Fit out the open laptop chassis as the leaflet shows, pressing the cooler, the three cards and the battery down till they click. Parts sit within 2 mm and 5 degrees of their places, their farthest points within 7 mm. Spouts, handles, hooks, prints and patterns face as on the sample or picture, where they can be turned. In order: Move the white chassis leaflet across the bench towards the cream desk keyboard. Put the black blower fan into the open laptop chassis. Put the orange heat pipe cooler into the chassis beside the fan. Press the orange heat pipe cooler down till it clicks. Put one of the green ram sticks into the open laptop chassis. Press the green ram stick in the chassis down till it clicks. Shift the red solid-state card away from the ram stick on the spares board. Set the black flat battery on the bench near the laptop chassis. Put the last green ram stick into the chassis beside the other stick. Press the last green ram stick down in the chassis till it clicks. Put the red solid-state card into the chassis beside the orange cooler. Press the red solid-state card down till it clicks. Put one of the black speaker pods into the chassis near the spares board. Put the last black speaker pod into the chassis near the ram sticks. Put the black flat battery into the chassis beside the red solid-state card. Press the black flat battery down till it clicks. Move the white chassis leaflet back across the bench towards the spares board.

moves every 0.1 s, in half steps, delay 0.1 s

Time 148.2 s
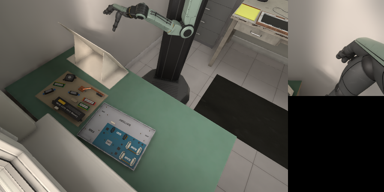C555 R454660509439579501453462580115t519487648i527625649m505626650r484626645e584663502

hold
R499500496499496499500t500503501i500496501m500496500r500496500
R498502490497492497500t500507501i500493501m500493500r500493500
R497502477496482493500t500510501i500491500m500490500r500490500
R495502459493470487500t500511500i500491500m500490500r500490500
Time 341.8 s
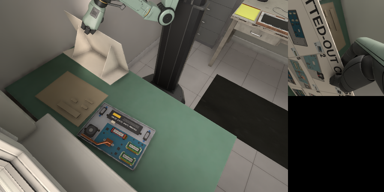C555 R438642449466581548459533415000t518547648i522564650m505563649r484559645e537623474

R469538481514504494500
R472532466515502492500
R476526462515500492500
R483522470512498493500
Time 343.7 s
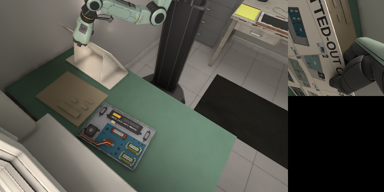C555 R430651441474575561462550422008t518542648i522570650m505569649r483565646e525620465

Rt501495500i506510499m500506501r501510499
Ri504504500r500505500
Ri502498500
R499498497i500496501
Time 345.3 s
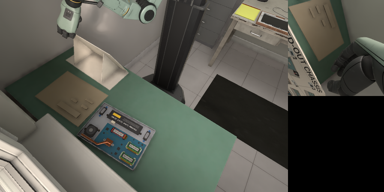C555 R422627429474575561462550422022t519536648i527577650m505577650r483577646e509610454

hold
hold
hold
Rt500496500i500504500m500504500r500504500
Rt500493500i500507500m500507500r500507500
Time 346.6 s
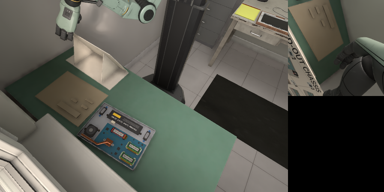C555 R422626429474575561462550422077t519508649i527605650m505605650r483605646e509610454

Rt500489500i500511500m500511500r500511500
Rt500489500i500511500m500511500r500510500
Rt500491500i500509500m500511500r501510499
Rt500490499i500506500m500510500r501509499
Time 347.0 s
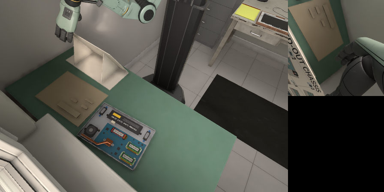C555 R422626429474575561462550422107t519494649i527620650m505619650r484619646e509610454

Ri500506499r500507500
hold
hold
hold
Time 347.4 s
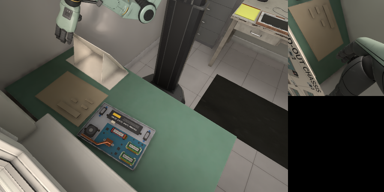C555 R422626429474575561462550422115t519487648i527625649m505625650r484627646e509610454

hold
hold
hold
hold
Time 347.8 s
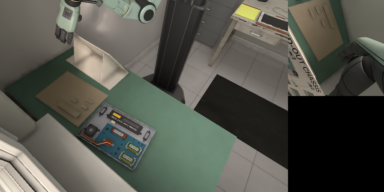C555 R422626429474575561462550422115t519487648i527625649m505625650r484627646e509610454

done
